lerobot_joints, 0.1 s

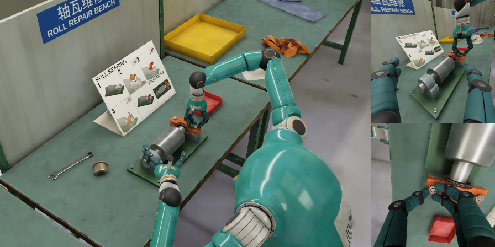R joints -30 128 57 109 -67 76 -143, 445 -317 110, 1 0 -100, 100 7 1, 6, tips 0 -16 146, 12 10 146, -12 4 145. L joints 56 50 -30 138 37 -37 104, 458 -25 195, 50 -87 -7, -85 -47 -23, 126, tips 0 75 145, 12 -74 147, -12 -74 147. Torso joints 392. Base. Camera -19 957 1258, 28 -71 -65, -92 -39 2
{"right_j1.pos": -30.1, "right_j2.pos": 128.2, "right_j3.pos": 56.8, "right_j4.pos": 108.7, "right_j5.pos": -67.3, "right_j6.pos": 75.9, "right_j7.pos": -142.5, "right_grip.pos": 5, "right_thumb_x.pos": 0.0, "right_thumb_y.pos": -15.8, "right_thumb_z.pos": 145.5, "right_index_x.pos": 11.5, "right_index_y.pos": 10.5, "right_index_z.pos": 146.2, "right_middle_x.pos": -11.5, "right_middle_y.pos": 4.0, "right_middle_z.pos": 145.0, "left_j1.pos": 56.0, "left_j2.pos": 49.9, "left_j3.pos": -29.5, "left_j4.pos": 138.0, "left_j5.pos": 37.0, "left_j6.pos": -36.6, "left_j7.pos": 104.4, "left_grip.pos": 100, "left_thumb_x.pos": 0.0, "left_thumb_y.pos": 75.2, "left_thumb_z.pos": 145.4, "left_index_x.pos": 11.5, "left_index_y.pos": -74.1, "left_index_z.pos": 146.5, "left_middle_x.pos": -11.5, "left_middle_y.pos": -74.1, "left_middle_z.pos": 146.5, "t1.pos": 392.2, "forward.pos": 0.0, "left.pos": 0.0, "turn_left.pos": 0.0}

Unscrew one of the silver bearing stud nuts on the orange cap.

{"right_j1.pos": -28.6, "right_j2.pos": 128.6, "right_j3.pos": 55.4, "right_j4.pos": 108.6, "right_j5.pos": -66.7, "right_j6.pos": 75.8, "right_j7.pos": -129.3, "right_grip.pos": 8, "right_thumb_x.pos": 0.0, "right_thumb_y.pos": -18.3, "right_thumb_z.pos": 145.5, "right_index_x.pos": 11.5, "right_index_y.pos": 13.5, "right_index_z.pos": 146.1, "right_middle_x.pos": -11.5, "right_middle_y.pos": 7.1, "right_middle_z.pos": 145.0, "left_j1.pos": 56.0, "left_j2.pos": 50.0, "left_j3.pos": -29.5, "left_j4.pos": 138.0, "left_j5.pos": 37.0, "left_j6.pos": -36.6, "left_j7.pos": 104.4, "left_grip.pos": 100, "left_thumb_x.pos": 0.0, "left_thumb_y.pos": 75.2, "left_thumb_z.pos": 145.4, "left_index_x.pos": 11.5, "left_index_y.pos": -74.1, "left_index_z.pos": 146.5, "left_middle_x.pos": -11.5, "left_middle_y.pos": -74.1, "left_middle_z.pos": 146.5, "t1.pos": 392.2, "forward.pos": -0.1, "left.pos": -0.1, "turn_left.pos": 0.0}
